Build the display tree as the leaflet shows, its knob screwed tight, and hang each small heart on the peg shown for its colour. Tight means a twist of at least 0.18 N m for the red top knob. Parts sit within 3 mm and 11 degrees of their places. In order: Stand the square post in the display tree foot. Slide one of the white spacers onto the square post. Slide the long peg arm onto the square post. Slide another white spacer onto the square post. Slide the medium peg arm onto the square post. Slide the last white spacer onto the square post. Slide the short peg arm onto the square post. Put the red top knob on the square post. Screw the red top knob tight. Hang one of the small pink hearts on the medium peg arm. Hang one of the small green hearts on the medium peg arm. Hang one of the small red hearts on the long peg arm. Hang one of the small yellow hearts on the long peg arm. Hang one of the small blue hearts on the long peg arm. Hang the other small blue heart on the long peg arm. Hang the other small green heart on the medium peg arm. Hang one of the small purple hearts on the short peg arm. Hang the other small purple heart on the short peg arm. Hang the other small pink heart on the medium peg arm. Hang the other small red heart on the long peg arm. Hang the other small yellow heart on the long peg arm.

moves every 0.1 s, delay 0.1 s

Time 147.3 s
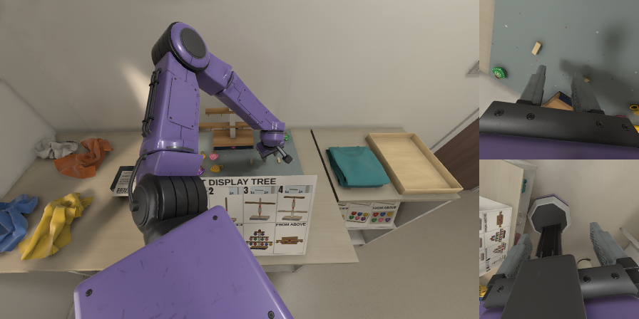C552 R597584237500600500554500416094e575516156 L535659375509597524419521445041e467551352 E557552

L490499493475454494500e457549506
L486496496476458495500e460545501
L483494498478463496500e463537496
L482493499480468497500e468531494
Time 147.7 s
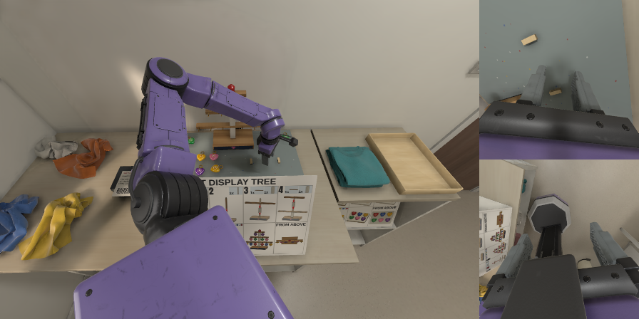C552 R597584237500600500554500416094e575516157 L532659373509600501460504408041e454566353 E557552

L483493500483473498500e473523493
L486494500486479499500e481518495
L490495500490486499500
L494497500494492500500
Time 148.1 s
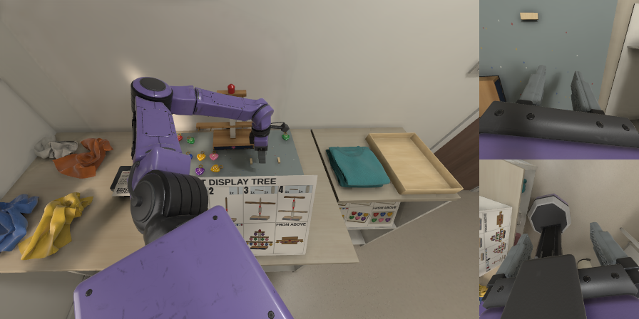C552 R597584237500600500554500416094e575516157 L527656373514598485490486401041e446573351 E557552

hold
L499499500499499500500
hold
hold
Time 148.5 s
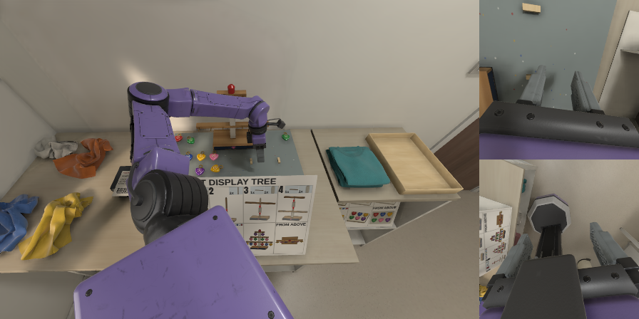C552 R597584237500600500554500416094e575516157 L525655373515597482495482402041e445574350 E557552

hold
L483500506503507500515
L465500511505515500500
L444501517508523500500
